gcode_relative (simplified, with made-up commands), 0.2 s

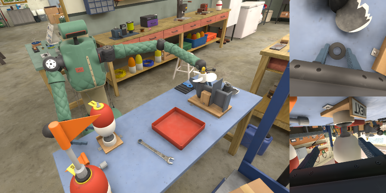R 862 -72 112, 41 88 -23, -91 40 -9, 110. L 694 952 17, 42 23 -88, 48 -88 0, 47. Base. Camera 1565 40 776, -77 27 -57, 39 92 -9

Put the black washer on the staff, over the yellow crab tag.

T2 G91 G1 X-0.2 Y-0.9 Z-0.5 A-0.1 B0.1 C0.0 S41.6
